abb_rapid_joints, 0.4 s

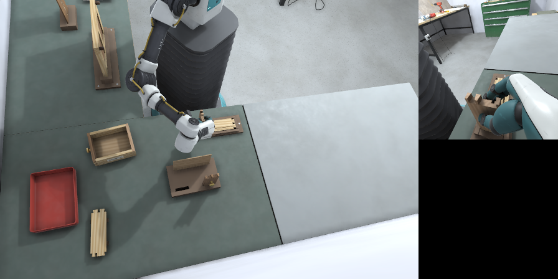R joints 10 48 91 103 -101 -27, 334 -313 910, -57 40 -72, 58 81 -1, 8, tips 15 35 125, 24 58 125, 6 58 125, -10 41 60, -21 41 55. Torso joints 383. Base. Camera 672 -819 2078, -19 36 -91, 72 68 11
MoveAbsJ [10.4,47.7,91.1,103.4,-101.0,-27.0], vmax, fine, tool0;
g_MoveTo 8.4;
Set_thumb [15.5,34.6,124.9];
Set_index [23.8,57.9,125.3];
Set_middle [5.7,58.2,125.4];
Set_ring [-9.9,40.9,60.5];
Set_little [-21.3,40.7,54.6];
Set_torso [382.7];
Set_base [0.0,0.0,0.0];

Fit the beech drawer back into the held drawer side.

MoveAbsJ [10.4,47.5,90.8,103.1,-101.1,-27.4], vmax, fine, tool0;
g_MoveTo 0.0;
Set_thumb [15.3,40.9,123.1];
Set_index [23.7,55.5,124.5];
Set_middle [6.4,55.1,125.0];
Set_ring [-9.9,41.1,60.1];
Set_little [-20.9,40.7,54.6];
